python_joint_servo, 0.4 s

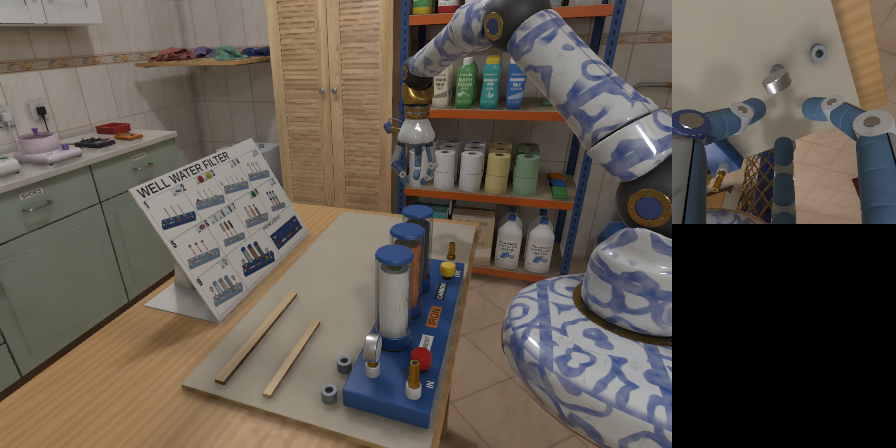R joints 35 44 -16 71 12 67 95, 462 -397 970, -1 1 -100, -83 -55 0, 35, tips 0 -26 146, 23 13 147, -22 12 146. Torso joints 541. Base. Camera 259 619 1308, 35 -84 -41, -93 -37 -4
arm.servo_j([0.618, 0.774, -0.277, 1.233, 0.206, 1.174, 1.653])
arm.gripper.move(0.035)
arm.move_thumb(0.000, -0.026, 0.146)
arm.move_index(0.023, 0.013, 0.147)
arm.move_middle(-0.022, 0.012, 0.146)
torso.move(0.541)
base.move(0.000, 0.000, 0.000)

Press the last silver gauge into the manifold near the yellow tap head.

arm.servo_j([0.612, 0.847, -0.272, 1.313, 0.239, 1.018, 1.669])
arm.move_middle(-0.022, 0.013, 0.146)
